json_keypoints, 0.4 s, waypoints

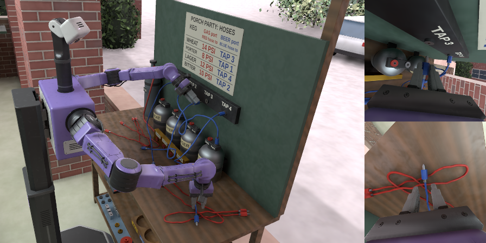R 456 -503 81, 5 11 -99, -92 40 0, 31. L 683 -75 354, 44 -64 -63, -1 -71 71, 18. Base. Camera -166 -1292 984, 48 75 -45, 86 -50 8
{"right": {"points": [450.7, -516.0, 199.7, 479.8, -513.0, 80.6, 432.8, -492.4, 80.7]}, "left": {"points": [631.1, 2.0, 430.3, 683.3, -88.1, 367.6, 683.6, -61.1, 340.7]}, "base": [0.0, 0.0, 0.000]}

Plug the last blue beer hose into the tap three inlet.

{"right": {"points": [450.1, -516.4, 199.8, 479.3, -513.7, 80.7, 432.5, -492.7, 80.7]}, "left": {"points": [630.9, 2.0, 430.5, 683.1, -81.9, 361.5, 683.2, -67.5, 347.2]}, "base": [-0.1, 0.0, 0.000]}
